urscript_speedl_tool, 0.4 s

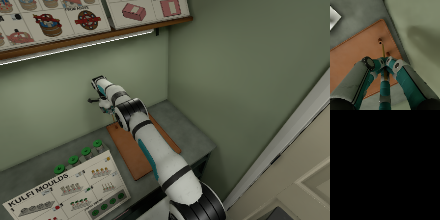R -356 736 757, -2 99 14, 74 -8 67, 2, tips 0 -8 147, 7 -3 149, 5 7 146, -5 8 150, -9 -2 147. Base. Camera 912, 0 69 73, 100 0 0

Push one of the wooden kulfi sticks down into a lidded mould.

speedl(in_tool([-0.029, -0.123, -0.077, 0.02, -0.03, -0.15]), a=5)
rq_move(255)
set_thumb([0.000, 0.000, 0.000])
set_index([0.000, 0.000, 0.000])
set_middle([0.000, 0.000, 0.000])
set_ring([0.000, 0.000, 0.000])
set_little([0.000, 0.000, 0.000])
set_base([0.000, 0.000, 0.000])
